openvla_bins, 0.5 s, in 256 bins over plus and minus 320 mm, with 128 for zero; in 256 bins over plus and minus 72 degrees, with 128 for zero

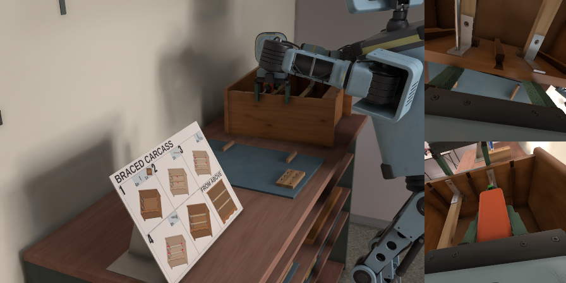R 251 -238 2172, -36 69 -62, -91 -14 38, 42. L 235 -165 1995, 3 93 36, 91 12 -39, 110. Base. Camera 750, -2 -93 -36

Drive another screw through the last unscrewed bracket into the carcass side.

130 125 131 128 128 128 74 127 123 124 128 128 128 255 128 128 128
